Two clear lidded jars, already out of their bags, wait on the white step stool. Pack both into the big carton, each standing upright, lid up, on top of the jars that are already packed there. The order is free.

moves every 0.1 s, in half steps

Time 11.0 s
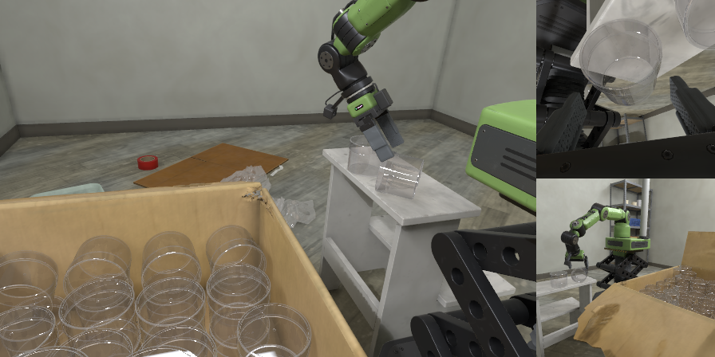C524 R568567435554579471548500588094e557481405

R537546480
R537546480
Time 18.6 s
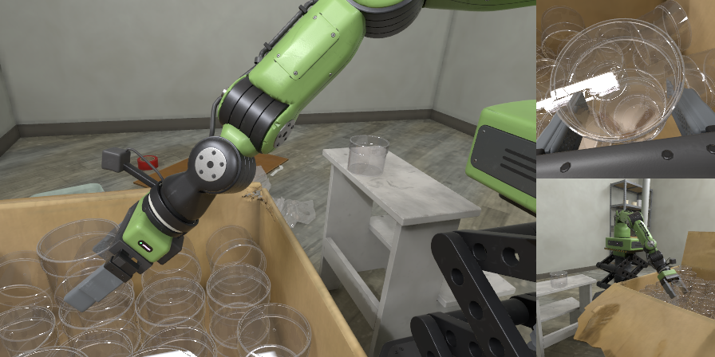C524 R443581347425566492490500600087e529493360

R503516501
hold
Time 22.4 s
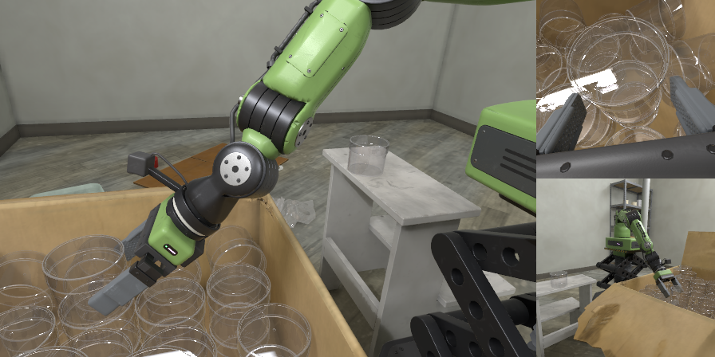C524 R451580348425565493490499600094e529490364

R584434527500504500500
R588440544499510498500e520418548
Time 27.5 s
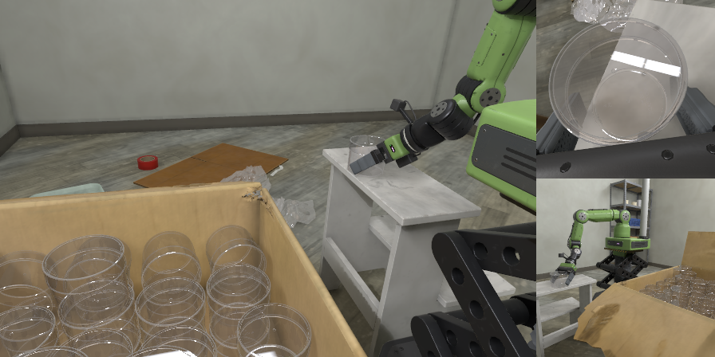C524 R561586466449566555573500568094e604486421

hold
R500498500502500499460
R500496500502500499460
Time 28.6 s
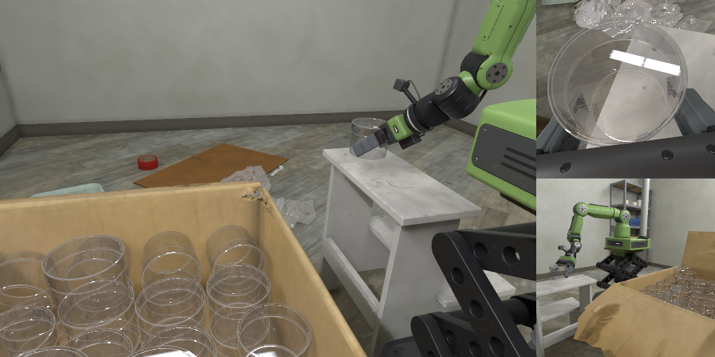C524 R561572467449566555573499568088e604475421

R502432499
R499442498
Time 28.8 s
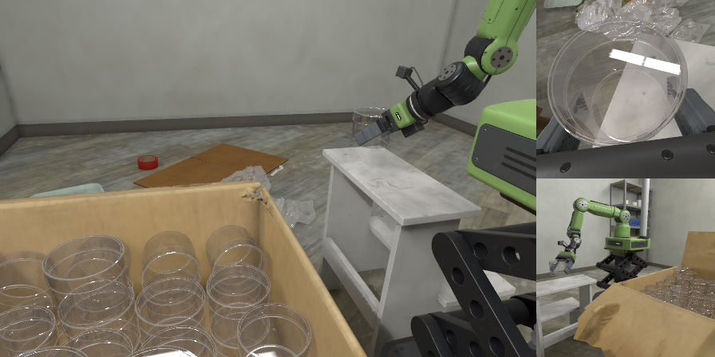C524 R562566467449566555573499568088e604468420

R499454498
R500472500
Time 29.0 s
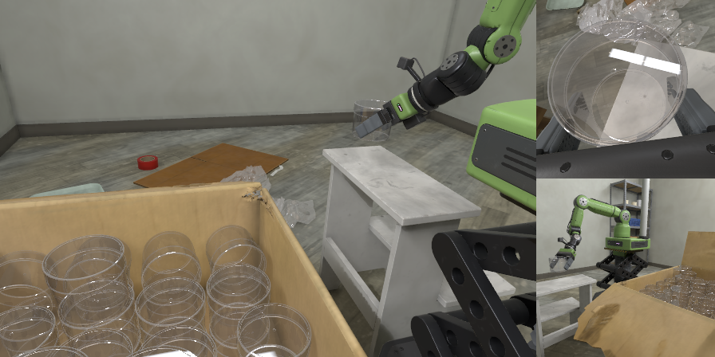C524 R561562466449566555573500568088e604464419

hold
hold
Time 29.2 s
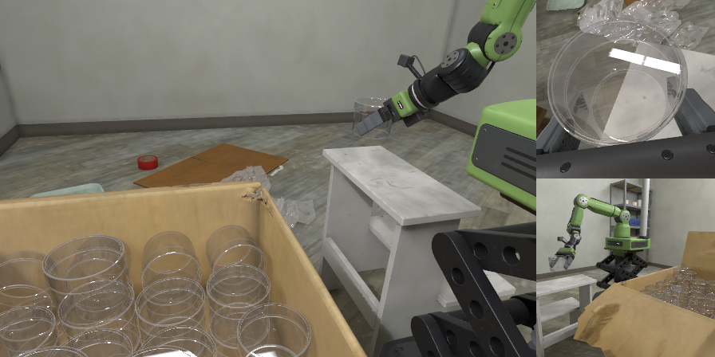C524 R561561467449566555573500568088e604463419

hold
R486498479500496500500
R470498458500490500500e480498499
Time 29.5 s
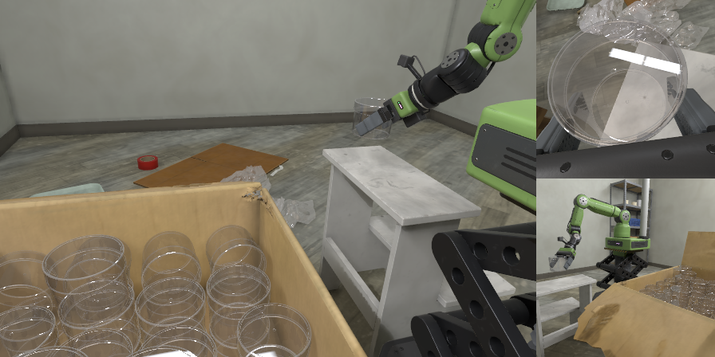C524 R561562465448566555572500569088e604463419

R451498435500486500500e471500498
R441498419500482500500e467500497
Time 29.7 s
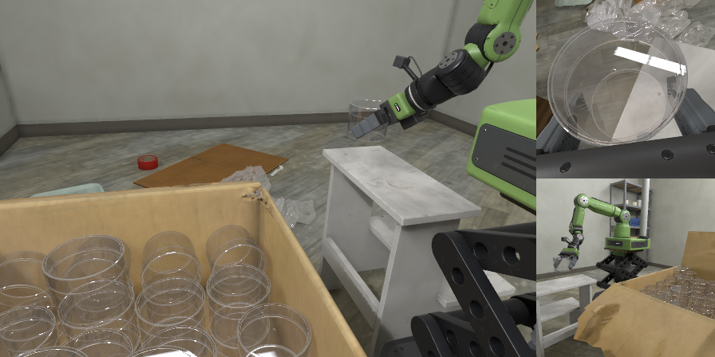C524 R556562459446566552569499572088e601462419

R433498409500480500500
R429498404501480502500
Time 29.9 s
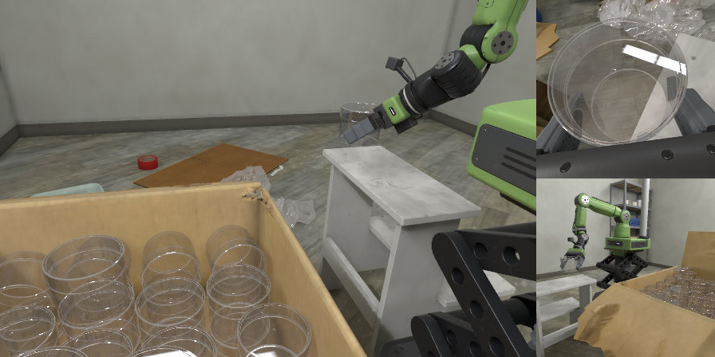C524 R549562450442566549564499577088e597462418

R428500403500478500500
R428500403498478501500
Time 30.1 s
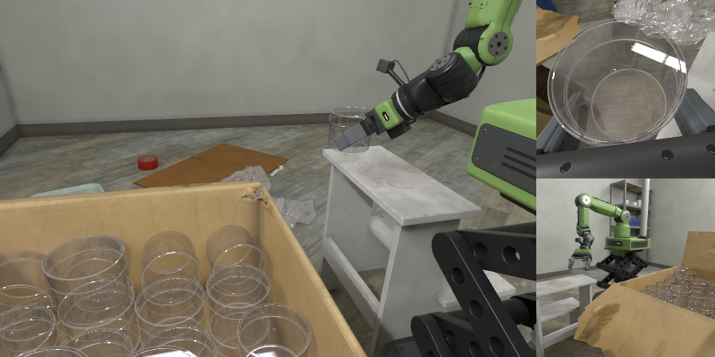C524 R541562441439566544558499581088e593463418

R428500403498478501500
R428500403501478502500
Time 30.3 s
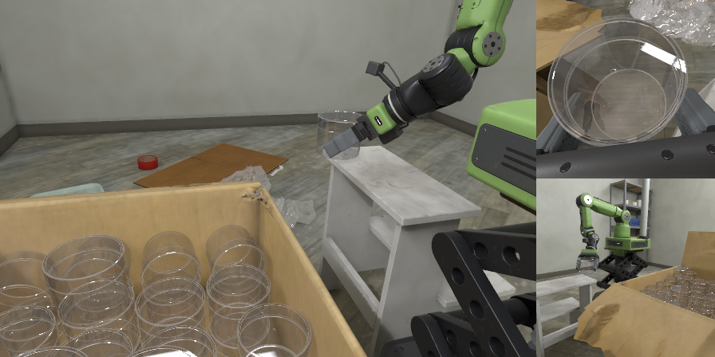C524 R534562431436566539552500586088e588464417

R430498402500478500500
R430498402500478500500
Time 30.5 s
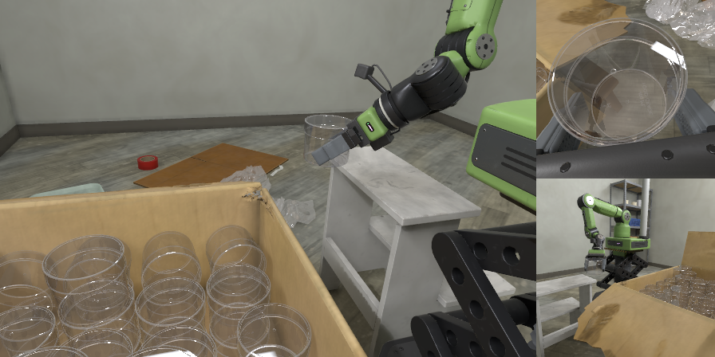C524 R526562421433566534545499589088e583465416

R430498402498478501500e426506472
R430500402500478500500e424508466
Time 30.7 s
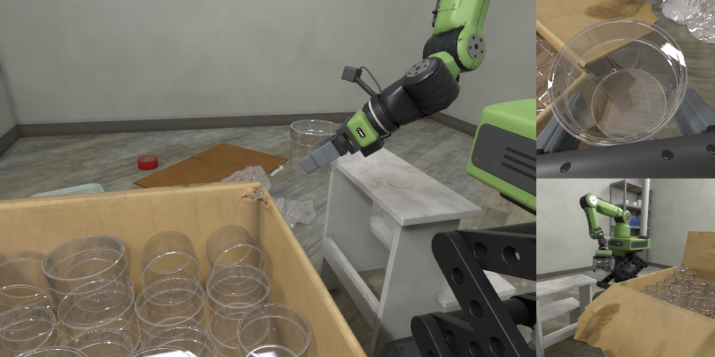C524 R519562411430566529538500593088e575466414

R430498402500478500500e421502458
R430498402500480500500
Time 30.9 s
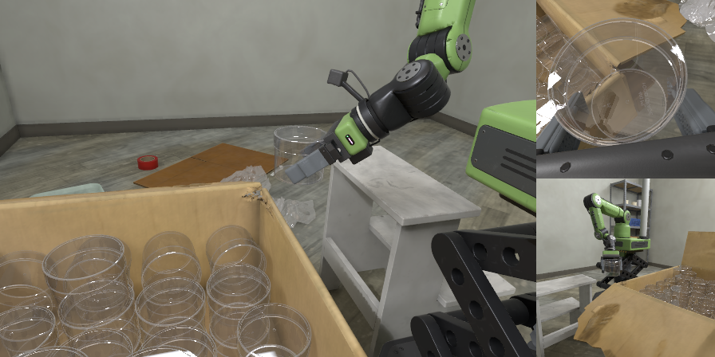C524 R512563401428566523530500595088e567467410

R431496404500480500500
R431498404500478500500
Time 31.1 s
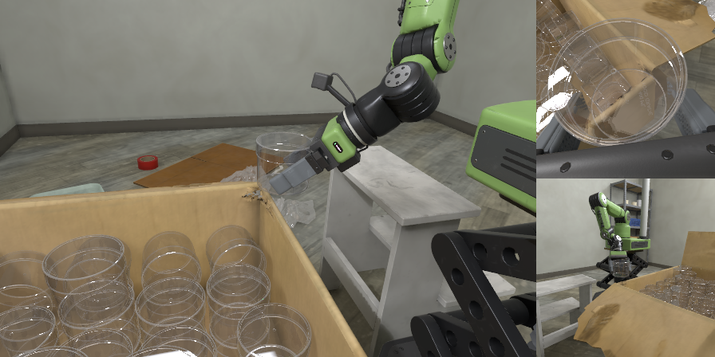C524 R504563391427566518524500597088e559466404

R431500404500478500500
R431506404500478500500
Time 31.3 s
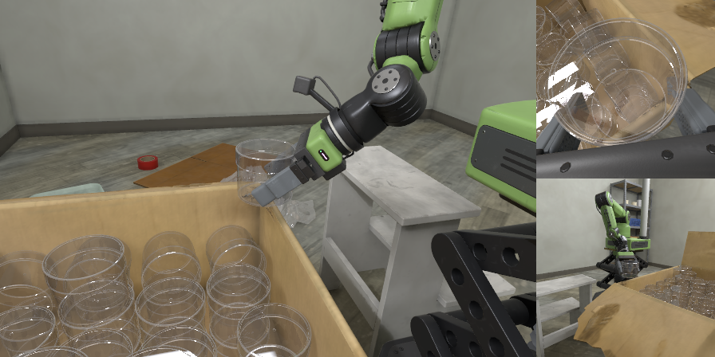C524 R497563382426566512516500599088e551465398

R430514406500478500500
R431524408500480500500
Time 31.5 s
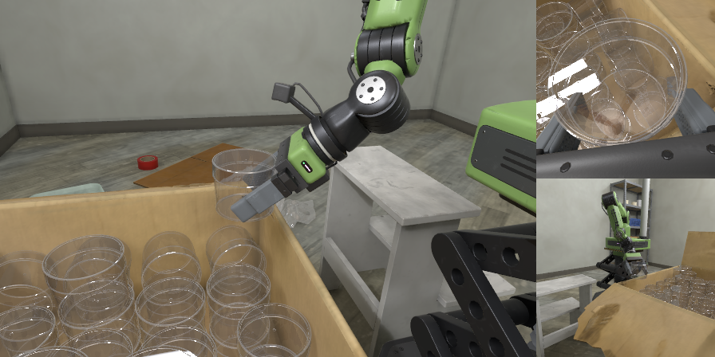C524 R489565372425566506508500600088e545466391

R431534415500480500500
R433542420500480500500
